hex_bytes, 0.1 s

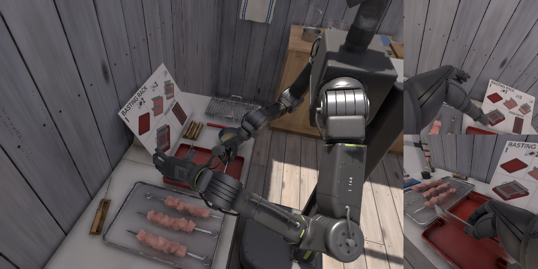R 113 770 671, -4 84 -55, -99 2 11, 0, tips 14 35 104, 17 48 104, 4 46 101, -8 34 55, -18 33 50. L -66 515 485, -14 37 92, 99 10 11, 81, tips 13 10 103, 18 -89 104, 3 -90 105, -11 -90 102, -24 -88 86. Base. Camera 858, 1 68 74, 100 -1 0

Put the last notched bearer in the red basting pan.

800800800800800800FFF800800800800800800800800800800800800800800800800800800800800800000800800800800800800800800800800800800800800800800800800
